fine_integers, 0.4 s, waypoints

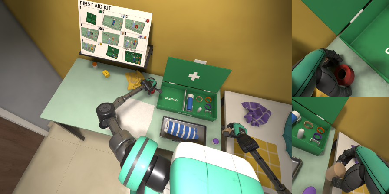R 473 -207 144, 12 1 -99, 99 3 12, 33, tips 15 21 124, 24 70 125, 6 69 125, -10 43 56, -22 42 51. L 586 379 24, 1 1 -100, -100 -3 -1, 73, tips 15 -3 124, 24 -91 125, 7 -91 125, -10 -40 66, -22 -39 59. Base. Camera -14 181 1019, 45 18 -87, 46 -89 5
47298,-20666,14366,21271,22014,1389,3272,1549,2141,12420,2396,6962,12505,610,6862,12527,-976,4348,5554,-2199,4168,5100,58567,37913,2372,-22448,21819,-20,7258,1482,-313,12441,2368,-9055,12525,651,-9086,12506,-1009,-3991,6573,-2151,-3907,5919,0,0,0

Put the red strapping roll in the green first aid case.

47277,-20649,14365,21136,22097,1415,1824,1738,4150,11912,2248,6013,12320,579,6069,12205,-1027,4307,5550,-2139,4090,5129,58529,37905,2345,-22443,21974,-50,5965,1482,-1213,12441,2368,-8155,12525,651,-8186,12506,-1010,-3993,6501,-2128,-3908,5919,19,65,-2
